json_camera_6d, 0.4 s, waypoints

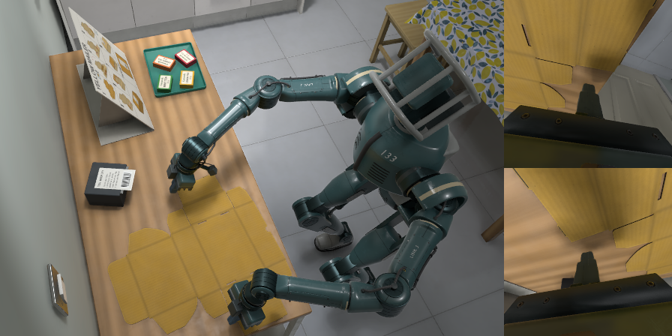R -252 67 1465, -42 58 70, 28 81 -51, 0. L -53 415 1248, -40 63 67, 43 77 -47, 0. Base. Camera 2120, 6 -55 -83
{"right": {"position": [-0.252, 0.067, 1.465], "rotation": [0.866, 0.020, 0.500, 0.277, 0.814, -0.511], "gripper": 0.000}, "left": {"position": [-0.053, 0.415, 1.248], "rotation": [0.809, -0.102, 0.578, 0.434, 0.767, -0.472], "gripper": 0.000}, "base": [0.000, 0.000, 0.000]}

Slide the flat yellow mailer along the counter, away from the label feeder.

{"right": {"position": [-0.259, 0.094, 1.490], "rotation": [0.859, 0.021, 0.512, 0.284, 0.811, -0.511], "gripper": 0.000}, "left": {"position": [-0.053, 0.437, 1.276], "rotation": [0.803, -0.112, 0.585, 0.447, 0.762, -0.468], "gripper": 0.000}, "base": [0.000, 0.000, 0.000]}
